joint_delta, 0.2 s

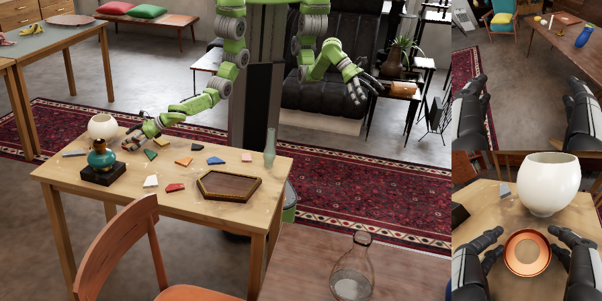R joints 47 -20 56 58 110 73 -45, 326 -685 808, -15 -83 -53, -98 17 0, 73, tips 19 -46 147, 18 43 147, -18 49 147, -18 -48 147. L joints -4 -36 79 96 115 108 -101, 551 291 1051, 68 46 -58, 55 -83 -1, 126, tips 18 74 147, 18 -74 147, -18 -74 147, -18 74 147. Torso joints 645. Base. Camera 1970 -613 1713, -84 18 -51, 20 98 2

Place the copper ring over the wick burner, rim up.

R500500500500500500500477t500509499i500486499m500482499r500518499 B500500500
